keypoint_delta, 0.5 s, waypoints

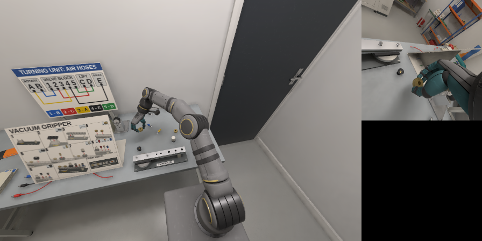R -235 543 452, 0 100 1, -80 0 -60, 21, tips 13 22 104, 18 56 105, 3 55 105. Base. Camera 1518, 0 72 69, 100 0 0

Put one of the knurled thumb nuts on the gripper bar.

R496499398477501497527500497t501513496i499492497m500494498
